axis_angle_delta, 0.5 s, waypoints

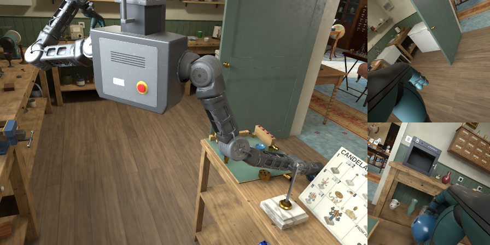R 436 -749 29, 41 -26 -88, 48 -75 45, 44, tips 15 16 124, 24 75 125, 6 75 125, -10 40 59. L 325 501 572, 0 0 -100, -100 0 0, 96, tips 15 12 123, 21 -106 124, 4 -106 125, -13 -107 122. Base. Camera -868 -588 861, 81 37 -46, 44 -90 6

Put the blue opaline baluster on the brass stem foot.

right position: 3.3 4.9 5.2; rotation: -0.33 0.90 0.30 19.2; gripper: 2.9; thumb: 0.1 2.0 -0.3; index: -0.1 -0.9 -0.1; middle: 0.0 -1.0 -0.2; ring: 0.0 0.1 -0.2
left position: 0.0 0.0 0.0
base: 0.0 0.0 0.0
